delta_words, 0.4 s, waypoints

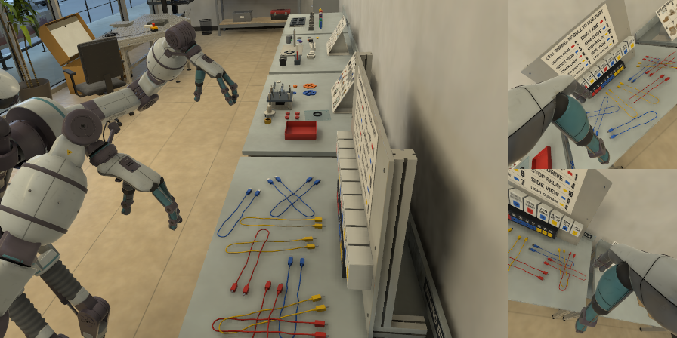R -291 575 797, 0 100 0, 93 0 -36, 119, tips 21 -13 152, 30 130 154, 6 130 155. L -181 520 1424, 0 100 0, -93 0 36, 119, tips 21 14 152, 30 -130 154, 6 -130 154. Base. Camera 1830, -3 50 86, 100 6 0

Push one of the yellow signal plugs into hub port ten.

R left 1 up 1 tipaway 0 L up 1 tipaway 0 B508511506
